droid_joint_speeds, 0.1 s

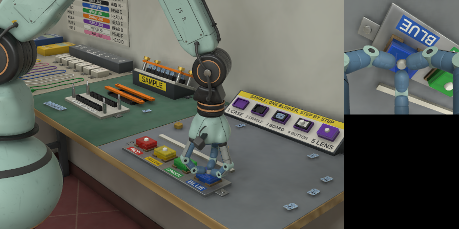R joints 45 32 115 14 28 -147, 290 -316 826, 0 0 -100, -1 100 0, 15, tips 0 -17 130, 13 7 130, -13 7 130. Torso joints 253. Base. Camera -369 -965 1327, 60 71 -36, 76 -65 0

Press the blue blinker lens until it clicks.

[0.04, -0.40, 0.08, -0.12, 0.32, 0.10, 0.87, 0.000, -0.022, 0.002, 0.021, 0.022, 0.002, -0.020, 0.024, 0.002, 0.001, 0.000, 0.000, 0.00]
